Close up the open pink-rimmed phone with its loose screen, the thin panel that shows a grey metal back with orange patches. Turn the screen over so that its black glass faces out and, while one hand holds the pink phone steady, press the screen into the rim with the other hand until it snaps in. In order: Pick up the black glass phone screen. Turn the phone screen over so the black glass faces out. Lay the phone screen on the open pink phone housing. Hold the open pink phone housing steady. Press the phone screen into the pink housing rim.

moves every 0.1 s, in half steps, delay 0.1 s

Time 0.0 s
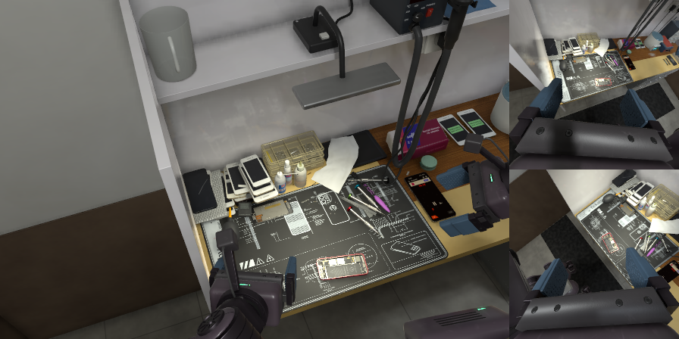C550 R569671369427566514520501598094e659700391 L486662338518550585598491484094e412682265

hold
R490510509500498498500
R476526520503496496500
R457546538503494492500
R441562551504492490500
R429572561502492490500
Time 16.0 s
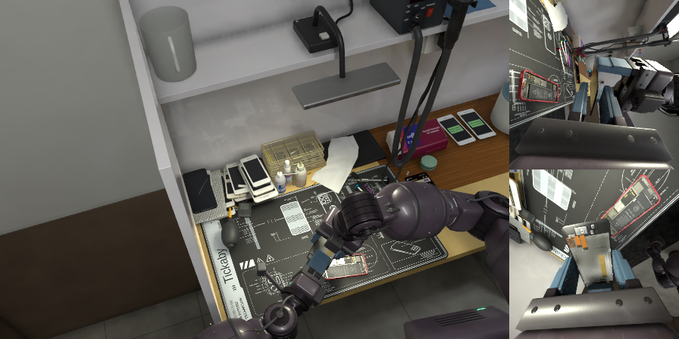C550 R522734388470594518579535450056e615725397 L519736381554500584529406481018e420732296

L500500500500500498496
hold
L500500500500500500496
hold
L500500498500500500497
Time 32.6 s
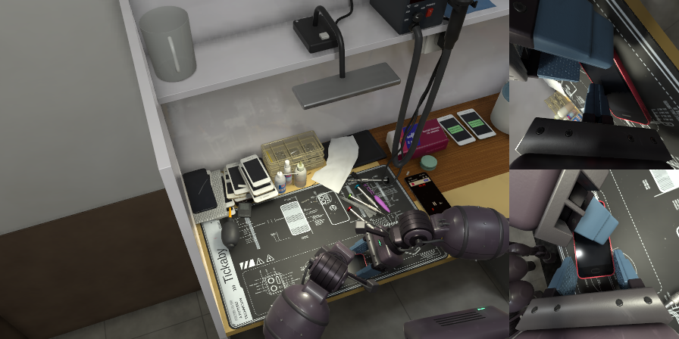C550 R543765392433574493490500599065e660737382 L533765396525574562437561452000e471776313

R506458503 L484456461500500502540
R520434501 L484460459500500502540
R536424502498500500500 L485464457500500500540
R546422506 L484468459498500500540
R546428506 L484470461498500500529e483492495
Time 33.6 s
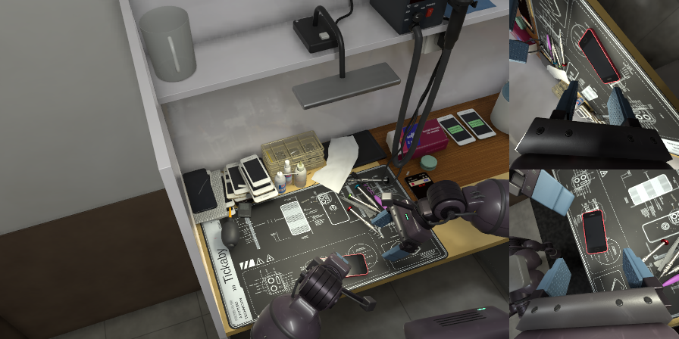C550 R556740394434574493490500599085e671720381 L526749380525575562436561453050e466773312

hold
hold
hold
R500504500
R500506500 L500504500
hold
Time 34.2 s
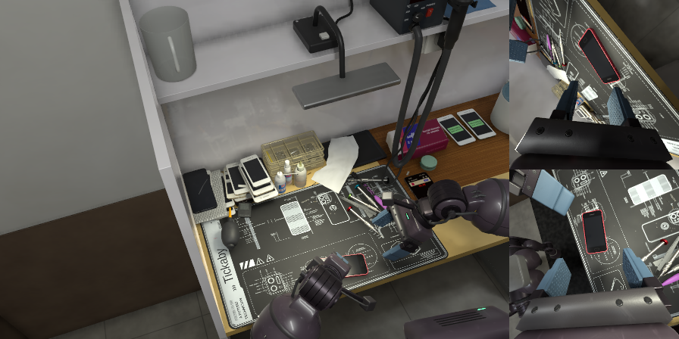C550 R556740394434574493490500599085e671720381 L526749380525575562436561453050e466774312

hold
hold
hold
hold
hold
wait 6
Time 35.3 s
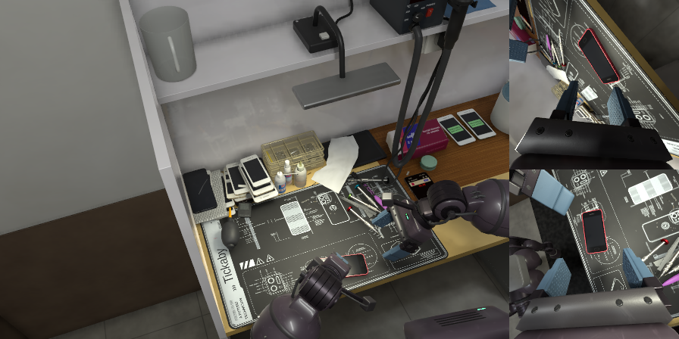C550 R556741394434574493490500599085e671720381 L526749380525575562436561452050e466774312

hold
hold
hold
hold
hold
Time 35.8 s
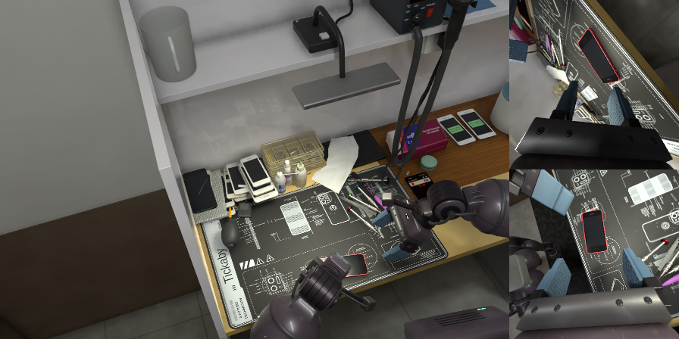C550 R556741394434574493490500599085e671720381 L526749380525575562436561452050e466774312

done
